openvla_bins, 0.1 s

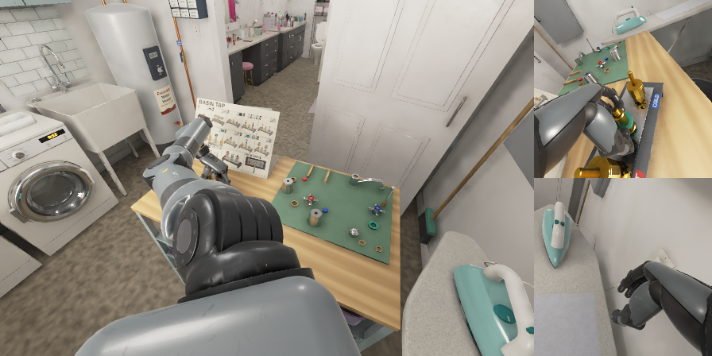R 519 464 147, 0 74 67, 92 -27 30, 34, tips 17 21 123, 26 72 125, 6 72 125, -15 72 121. L -199 35 850, -7 88 48, -99 -12 7, 14, tips 18 -24 107, 26 -67 109, 6 -44 68, -13 -41 61. Base. Head 77 43. Camera 1550, 0 -74 -68

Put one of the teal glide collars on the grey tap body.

128 128 128 128 128 128 92 128 128 128 128 128 128 128 128 128 128 128 128 128 131 130 128 128 128 32 128 128 128 128 128 128 128 128 128 128 128 128 128 128 128 128 128
